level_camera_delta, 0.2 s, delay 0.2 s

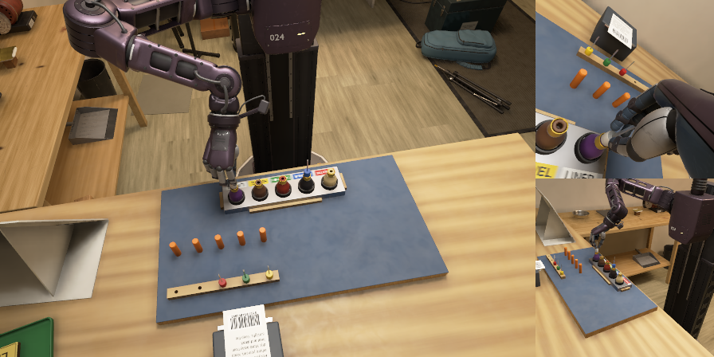R -114 597 441, 0 100 -2, -18 -2 -98, 6, tips 13 30 105, 20 48 106, 6 49 106, -8 34 56, -18 32 50. Base. Camera 719, -5 81 59, 100 6 0

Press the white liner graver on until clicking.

R501502500500500500494t500505500i499494499m500495500r500500500l500500500 B500500500
